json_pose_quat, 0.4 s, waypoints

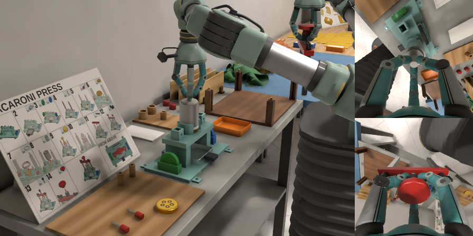R 275 -297 337, 0 0 -100, 24 97 0, 20, tips 0 -19 145, 15 9 145, -15 9 146. L 545 44 216, 0 0 -100, 99 -12 0, 12, tips 0 15 147, 12 -7 147, -13 -7 147. Base. Camera 102 1189 620, 36 -86 -37, -92 -39 0
{"right": {"position": [0.275, -0.297, 0.337], "rotation": [0.001, -0.121, -0.993, -0.002], "gripper": 0.020, "thumb": [0.000, -0.019, 0.145], "index": [0.015, 0.009, 0.145], "middle": [-0.015, 0.009, 0.146]}, "left": {"position": [0.545, 0.044, 0.216], "rotation": [0.001, -0.748, -0.664, -0.001], "gripper": 0.012, "thumb": [0.000, 0.015, 0.147], "index": [0.012, -0.007, 0.147], "middle": [-0.013, -0.007, 0.147]}, "base": [0.000, 0.000, 0.000]}

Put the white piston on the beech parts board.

{"right": {"position": [0.274, -0.296, 0.340], "gripper": 0.036, "thumb": [0.000, 0.018, 0.120], "index": [-0.025, -0.018, 0.103], "middle": [0.025, -0.017, 0.103]}, "left": {"position": [0.547, 0.064, 0.254], "rotation": [0.000, -0.748, -0.664, 0.000], "gripper": 0.000, "thumb": [0.000, 0.002, 0.141], "index": [-0.003, 0.003, 0.137], "middle": [0.001, 0.002, 0.137]}}
